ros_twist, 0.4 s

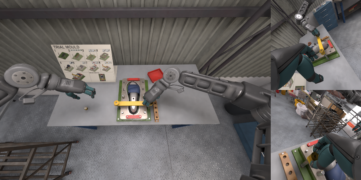R 411 -94 131, -1 1 -100, -55 83 1, 30, tips 15 23 124, 23 69 125, 6 68 125, -10 40 66. L 408 265 233, 0 0 -100, -19 98 0, 59, tips 15 -9 125, 24 -84 125, 6 -84 125, -10 -40 66. Base. Head 0 63. Camera 223 0 675, 45 0 -89, 0 -100 0

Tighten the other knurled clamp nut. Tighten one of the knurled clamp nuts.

right_twist: {linear: {x: 0.000, y: -0.001, z: 0.001}, angular: {x: 0.00, y: 0.00, z: 0.03}}
right_gripper: {position: 0.027}
right_thumb: {thumb_x: 0.000, thumb_y: 0.002, thumb_z: 0.001}
right_index: {index_x: 0.000, index_y: -0.003, index_z: 0.000}
right_middle: {middle_x: 0.000, middle_y: -0.002, middle_z: 0.002}
right_ring: {ring_x: 0.000, ring_y: 0.000, ring_z: 0.000}
left_twist: {linear: {x: 0.000, y: 0.000, z: 0.000}, angular: {x: 0.00, y: 0.00, z: 0.00}}
left_gripper: {position: 0.059}
left_thumb: {thumb_x: 0.000, thumb_y: 0.000, thumb_z: 0.000}
left_index: {index_x: 0.000, index_y: 0.000, index_z: 0.000}
left_middle: {middle_x: 0.000, middle_y: 0.000, middle_z: 0.000}
left_ring: {ring_x: 0.000, ring_y: 0.000, ring_z: 0.000}
cmd_vel: {linear: {x: 0.000, y: 0.000}, angular: {z: 0.000}}
head: {pan: 0.00, tilt: 0.00}
